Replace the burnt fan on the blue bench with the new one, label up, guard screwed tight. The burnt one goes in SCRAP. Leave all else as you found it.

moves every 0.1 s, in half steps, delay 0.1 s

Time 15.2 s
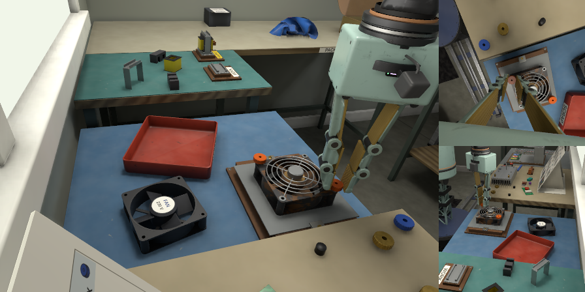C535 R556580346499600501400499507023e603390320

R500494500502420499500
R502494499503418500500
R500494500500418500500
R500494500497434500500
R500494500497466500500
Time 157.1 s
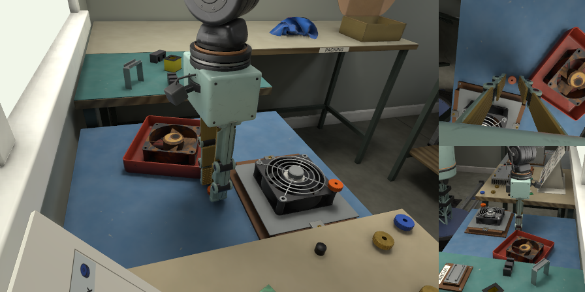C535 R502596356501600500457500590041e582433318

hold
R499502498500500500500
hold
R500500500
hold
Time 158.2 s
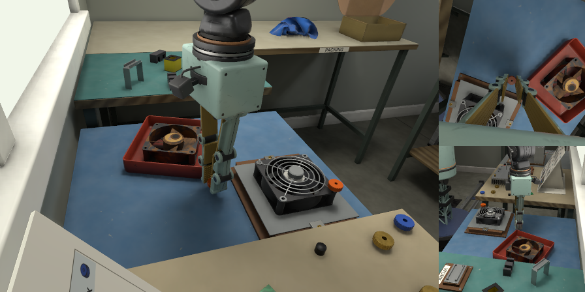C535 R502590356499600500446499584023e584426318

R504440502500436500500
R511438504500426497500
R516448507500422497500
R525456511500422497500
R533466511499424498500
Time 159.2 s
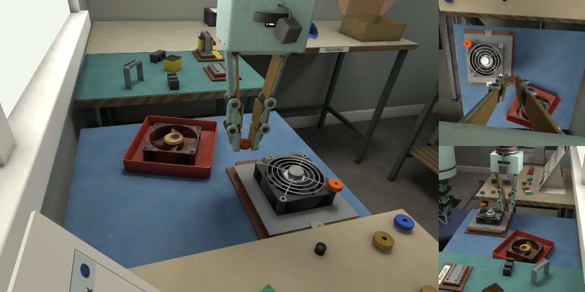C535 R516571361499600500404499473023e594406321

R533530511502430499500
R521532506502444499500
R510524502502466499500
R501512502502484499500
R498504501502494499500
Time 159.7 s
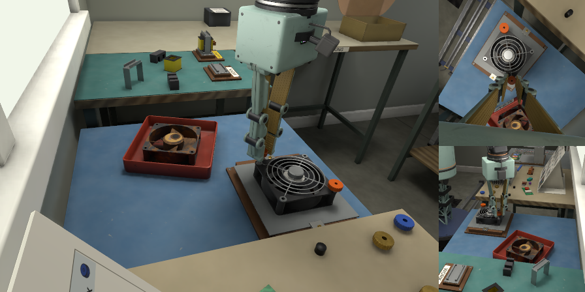C535 R524578364500600499432500427023e595407324

hold
hold
R499508498
R499514498
R500516500
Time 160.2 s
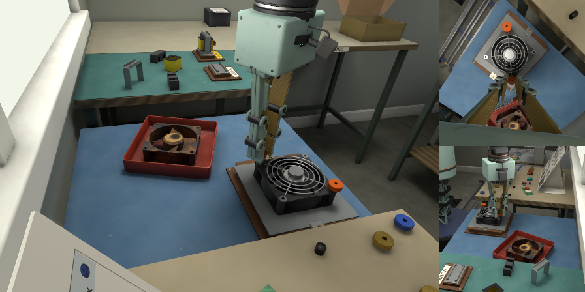C535 R524578364500600500434500425023e595408324

R502512499
hold
hold
R500506500
R500504503
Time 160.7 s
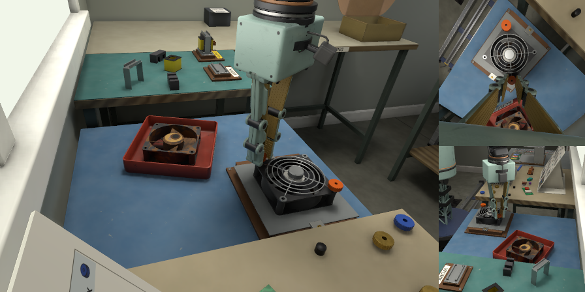C535 R524580364500600500434501425022e594409324

R498504501
hold
hold
R497498497
hold
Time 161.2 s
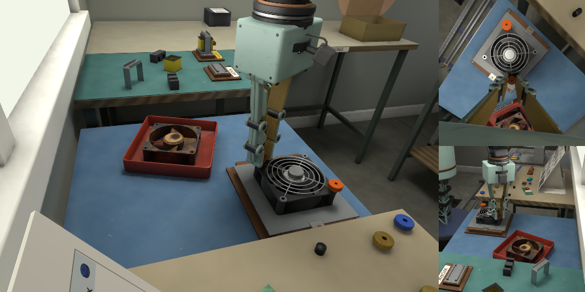C535 R524581364501600500434500425022e594410325

hold
R499498496
R500498497
hold
R503498497
R502498499
hold
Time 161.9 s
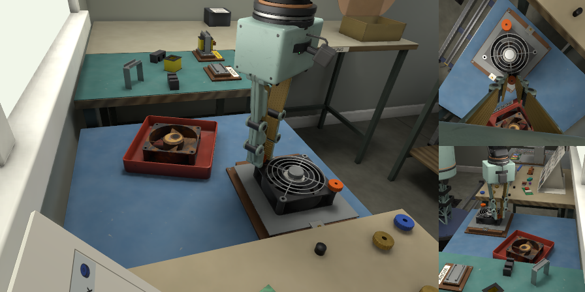C535 R524581364500600500434501425022e594410324

R502498499
R500498500
hold
R498498501
R499498498
hold
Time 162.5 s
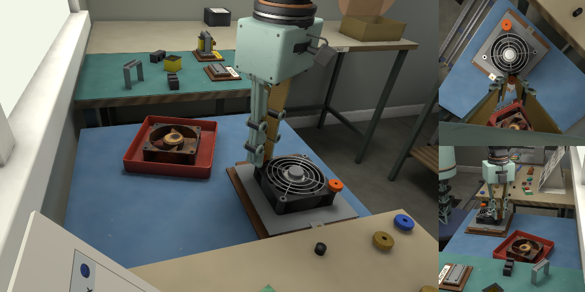C535 R524581364500600500434500425022e594410325

hold
R499498498498502501507
R499498498498510501500
R499498498500538500500
R499498498501566502500
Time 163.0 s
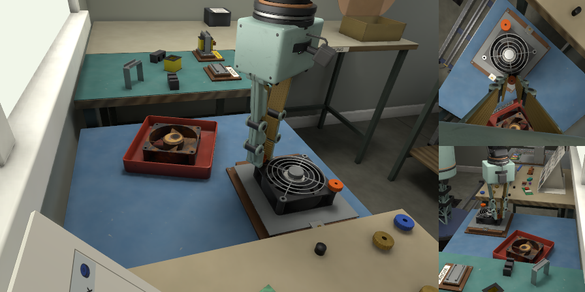C535 R524581364500600500432500427023e594410325

R499498498501578502500
R499498498500582500500
R499498498498582501500
R499498498498582501500
R499498498500582500500
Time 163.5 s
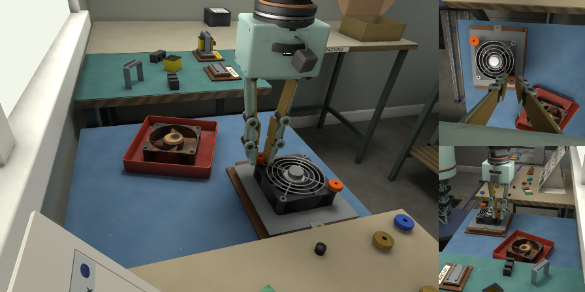C535 R524581364500600500401500487023e594410324

R499498498500584500500
R499498498498582501500
R499498498498582501500
R499498498501582502500
R497498497500584500500
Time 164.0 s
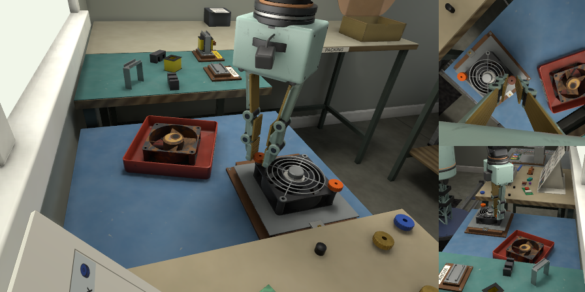C535 R524581364500600500420500560023e594410325

R497498497498584501500
R499498498498582501500
R499498498501582502500
R497498500500582500500
R497498500498582501500
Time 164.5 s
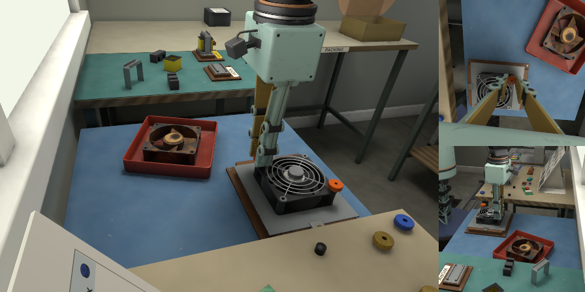C535 R524581364501600500484500599023e594410324

R497498500500582503500
R497498500501584502500
R497498500500584500500
R497496500498582501500
R497496500500582503500
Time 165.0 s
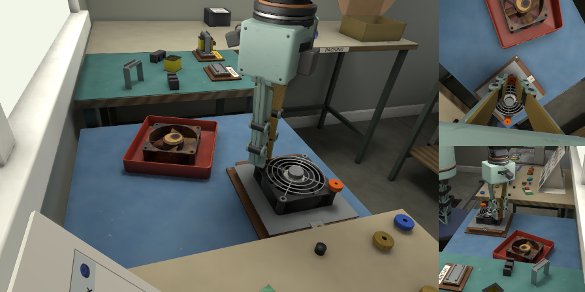C535 R524581364501600500557499582023e594410324

R497496500501582502500
R497498500500582500500
R497498500500584500500
R497498500500584500500
R497496500501582502500
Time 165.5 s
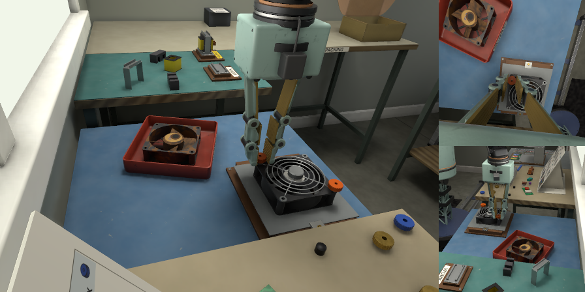C535 R524581364501600500598499519023e594410324

R498496501501582502500
R500496500500582500500
R499496498498582501500
R499496498500582503500
R500496500500582500500
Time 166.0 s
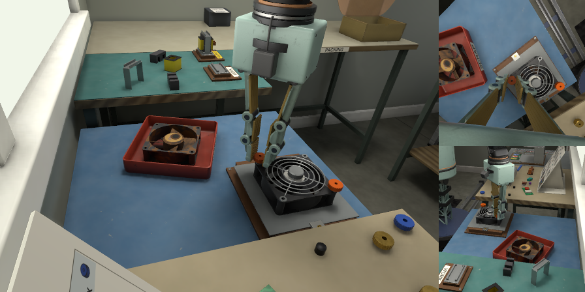C535 R524581364500600500584500446023e594410325

R500496500500582500500
R499496498500582500500
R499496498500580500500
R499496498500580500500
R500496500501582502500
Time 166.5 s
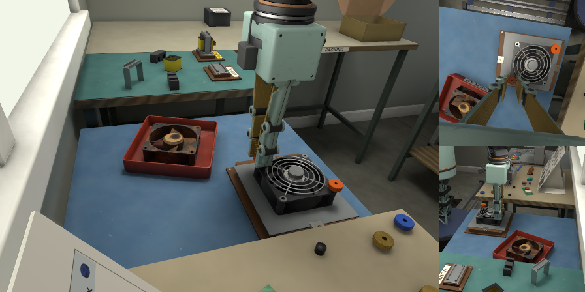C535 R524581364501600500522500403023e594410324

R500496500501580502500
R499496498500556500500
R499496498500524500500
hold
hold
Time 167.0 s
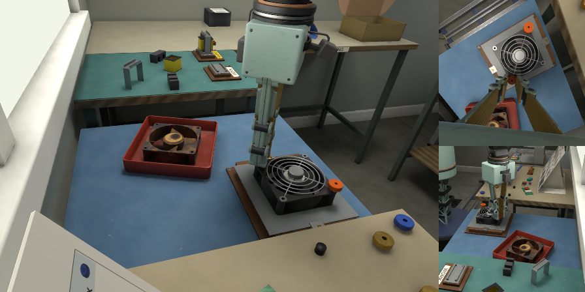C535 R524581364501600500466500406023e594410324

R499498498500496500510
R499498498498488501500
R499498498497462500500
R500500500499434498500
R501502502500420500500
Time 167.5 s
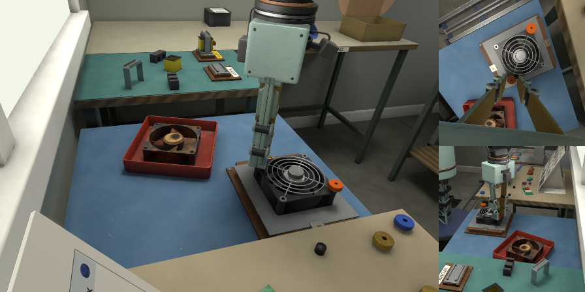C535 R524580363500600500478500402033e594409324

R502500499500418500500
R502500499500418500500
R500502500500420500500
R501500502500420500500
R500500500500418500500
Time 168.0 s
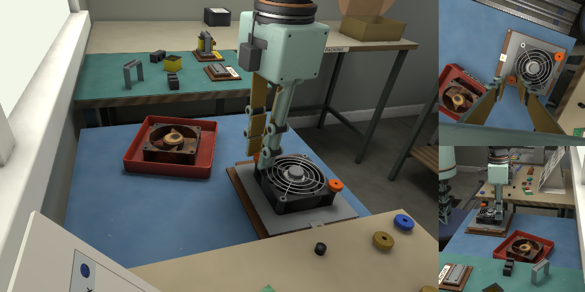C535 R524581363500600500551500414033e594410324

R500500500500418500500
R500500500500420500500
R500500500500420500500
R500500500500420500500
R500500500500418500500
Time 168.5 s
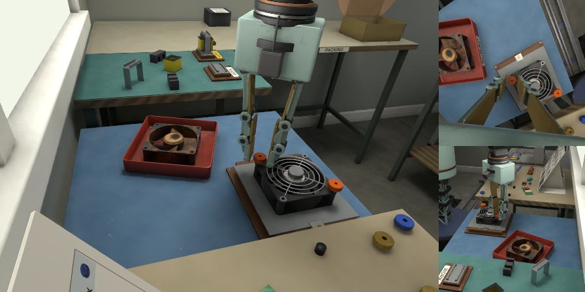C535 R524581364500600500597500474033e594409324

R500500500500418500500
R500500500500418500500
R500500500500420500500
R500500500500420500500
R500500500500418500500
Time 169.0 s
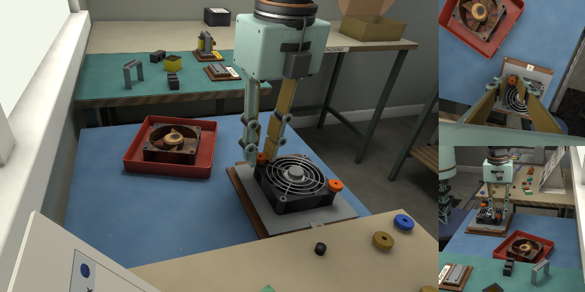C535 R524581364500600500587500548033e594409325

R500500500500418500500
R500500500500420500500
R500500500500420500500
R500500500500418500500
R500500500500420500500
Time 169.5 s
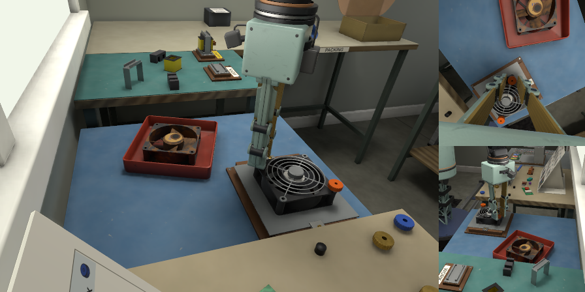C535 R524581364500600500529500596033e594409325

R500500500500420500500
R500500500500418500500
R500500500500418500500
R500500500500420500500
R500500500500420500500
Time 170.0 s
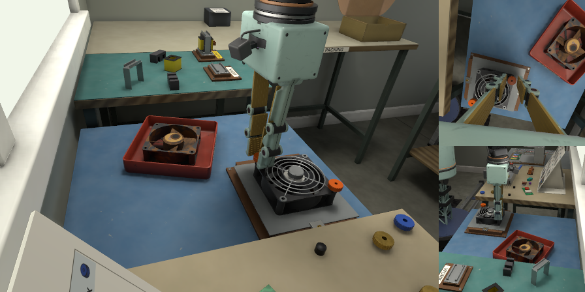C535 R524581364500600500454500589033e594410325

R500500500500420500500
R500500500500420500500
R500500500500418500500
R500500500500418500500
R500500500500420500500
